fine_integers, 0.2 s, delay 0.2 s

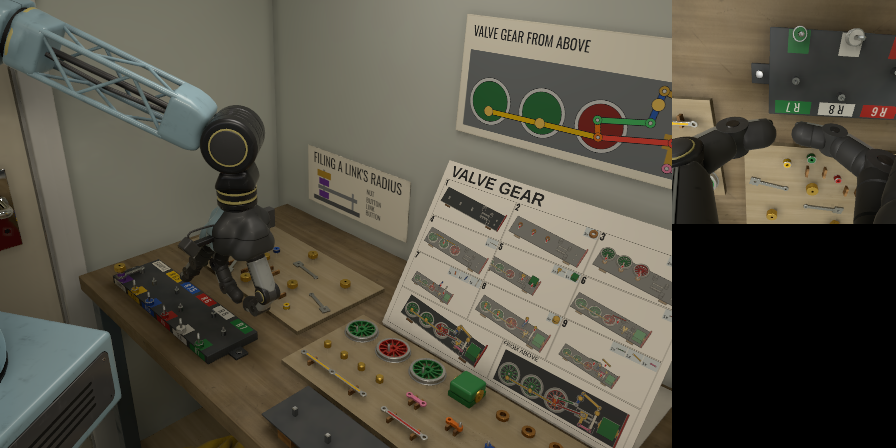R 548 -79 67, 0 0 -100, 52 85 0, 13, tips 0 -19 158, 30 123 158, 0 17 160, -30 125 157. Base. Camera -212 -430 612, 87 23 -44, 26 -97 1
54806,-7874,6695,-8459,-30214,6,1320,0,-1931,15797,3034,12324,15836,0,1719,16045,-3034,12513,15653,0,0,0

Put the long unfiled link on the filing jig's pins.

58653,-11117,6709,-17547,-25968,-5,1327,0,-1989,15800,3034,12524,15636,0,1684,16036,-3034,12503,15663,0,0,-3
